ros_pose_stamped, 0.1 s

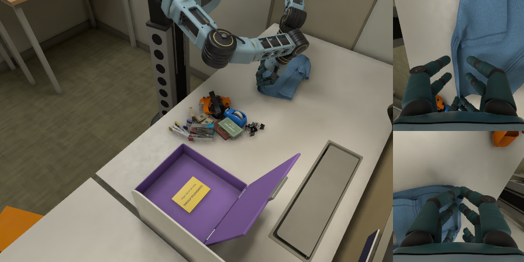R 415 -117 810, -39 -1 -92, -91 -14 39, 0, tips 19 -2 131, 19 8 133, -19 6 132, -19 -8 132. L 397 9 811, -25 -9 -96, 96 10 -26, 28, tips 19 22 131, 19 -22 131, -19 -21 131, -19 21 131. Base. Camera 611 -1036 1563, -31 56 -77, 88 48 0
right_pose: {position: {x: 0.4151, y: -0.1173, z: 0.8100}, orientation: {x: 0.742, y: -0.640, z: -0.145, w: 0.135}}
right_gripper: {position: 0.0000}
right_thumb: {thumb_x: 0.0187, thumb_y: -0.0019, thumb_z: 0.1314}
right_index: {index_x: 0.0186, index_y: 0.0076, index_z: 0.1326}
right_middle: {middle_x: -0.0186, middle_y: 0.0061, middle_z: 0.1323}
right_ring: {ring_x: -0.0186, ring_y: -0.0078, ring_z: 0.1322}
left_pose: {position: {x: 0.3970, y: 0.0087, z: 0.8110}, orientation: {x: -0.660, y: -0.739, z: 0.117, w: 0.064}}
left_gripper: {position: 0.0277}
left_thumb: {thumb_x: 0.0186, thumb_y: 0.0220, thumb_z: 0.1313}
left_index: {index_x: 0.0186, index_y: -0.0218, index_z: 0.1313}
left_middle: {middle_x: -0.0186, middle_y: -0.0212, middle_z: 0.1313}
left_ring: {ring_x: -0.0186, ring_y: 0.0212, ring_z: 0.1313}
base: {forward: 0.0000, left: 0.0000, turn_left: 0.000}

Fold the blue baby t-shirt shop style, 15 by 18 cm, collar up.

right_pose: {position: {x: 0.4151, y: -0.1172, z: 0.8101}, orientation: {x: 0.742, y: -0.641, z: -0.145, w: 0.135}}
right_gripper: {position: 0.0001}
right_thumb: {thumb_x: 0.0187, thumb_y: 0.0183, thumb_z: 0.1184}
right_index: {index_x: 0.0186, index_y: -0.0243, index_z: 0.1117}
right_middle: {middle_x: -0.0186, middle_y: -0.0247, middle_z: 0.1115}
right_ring: {ring_x: -0.0186, ring_y: 0.0236, ring_z: 0.1116}
left_pose: {position: {x: 0.3863, y: 0.0060, z: 0.7924}, orientation: {x: -0.660, y: -0.740, z: 0.116, w: 0.056}}
left_gripper: {position: 0.0287}
left_thumb: {thumb_x: 0.0186, thumb_y: 0.0215, thumb_z: 0.1313}
left_index: {index_x: 0.0186, index_y: -0.0229, index_z: 0.1312}
left_middle: {middle_x: -0.0186, middle_y: -0.0210, middle_z: 0.1314}
left_ring: {ring_x: -0.0186, ring_y: 0.0218, ring_z: 0.1316}
base: {forward: 0.0000, left: 0.0001, turn_left: 0.001}
